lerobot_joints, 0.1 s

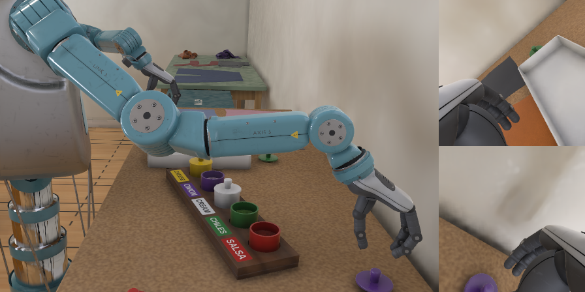R joints 40 49 6 50 29 -61 9, 500 -691 84, 0 0 -100, 76 -65 0, 36, tips 15 21 125, 21 72 126, 4 73 125. L joints 70 52 -79 134 40 -78 66, 413 145 142, 0 0 -100, -96 29 0, 36, tips 15 -22 124, 21 -72 125, 4 -72 125. Torso joints 359. Base. Camera -26 -1120 458, 43 84 -32, 89 -45 3
{"right_j1.pos": 39.5, "right_j2.pos": 49.2, "right_j3.pos": 5.9, "right_j4.pos": 50.3, "right_j5.pos": 29.3, "right_j6.pos": -61.5, "right_j7.pos": 8.9, "right_grip.pos": 37, "right_thumb_x.pos": 14.7, "right_thumb_y.pos": 21.3, "right_thumb_z.pos": 124.6, "right_index_x.pos": 21.0, "right_index_y.pos": 72.0, "right_index_z.pos": 125.5, "right_middle_x.pos": 3.8, "right_middle_y.pos": 72.5, "right_middle_z.pos": 125.5, "left_j1.pos": 70.2, "left_j2.pos": 51.7, "left_j3.pos": -79.0, "left_j4.pos": 134.2, "left_j5.pos": 39.6, "left_j6.pos": -78.0, "left_j7.pos": 66.1, "left_grip.pos": 37, "left_thumb_x.pos": 15.1, "left_thumb_y.pos": -21.6, "left_thumb_z.pos": 123.9, "left_index_x.pos": 21.2, "left_index_y.pos": -72.0, "left_index_z.pos": 124.8, "left_middle_x.pos": 3.7, "left_middle_y.pos": -72.3, "left_middle_z.pos": 124.9, "t1.pos": 358.9, "forward.pos": 0.0, "left.pos": 0.0, "turn_left.pos": 0.0}

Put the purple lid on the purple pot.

{"right_j1.pos": 39.1, "right_j2.pos": 48.8, "right_j3.pos": 5.9, "right_j4.pos": 49.9, "right_j5.pos": 29.0, "right_j6.pos": -60.4, "right_j7.pos": 9.0, "right_grip.pos": 38, "right_thumb_x.pos": 14.9, "right_thumb_y.pos": 21.4, "right_thumb_z.pos": 124.6, "right_index_x.pos": 21.0, "right_index_y.pos": 72.0, "right_index_z.pos": 125.5, "right_middle_x.pos": 3.8, "right_middle_y.pos": 72.5, "right_middle_z.pos": 125.5, "left_j1.pos": 70.2, "left_j2.pos": 51.7, "left_j3.pos": -79.0, "left_j4.pos": 134.2, "left_j5.pos": 39.6, "left_j6.pos": -78.0, "left_j7.pos": 66.1, "left_grip.pos": 37, "left_thumb_x.pos": 15.3, "left_thumb_y.pos": -21.5, "left_thumb_z.pos": 123.9, "left_index_x.pos": 21.2, "left_index_y.pos": -72.1, "left_index_z.pos": 124.8, "left_middle_x.pos": 3.7, "left_middle_y.pos": -71.7, "left_middle_z.pos": 124.9, "t1.pos": 358.9, "forward.pos": -0.1, "left.pos": 0.0, "turn_left.pos": 0.0}
